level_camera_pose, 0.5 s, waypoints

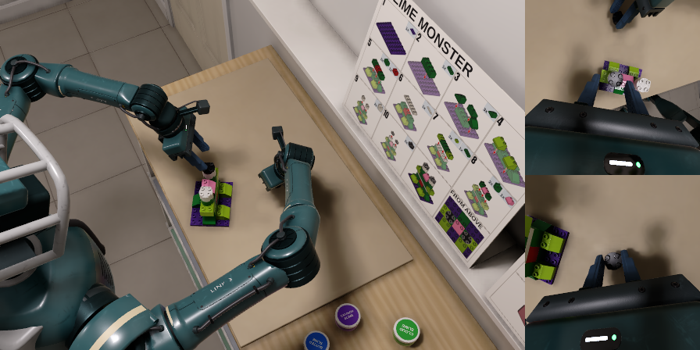R -10 1188 787, -23 90 36, 85 0 53, 30. L -179 1081 783, 42 91 -2, -4 0 -100, 45. Base. Camera 1242, -3 83 56, 100 4 0
R498797447477590536585500553030 L455770446542591498496500400045 B500500500

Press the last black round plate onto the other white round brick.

R483780439466590525559500581018 L440769459542591498496500400045
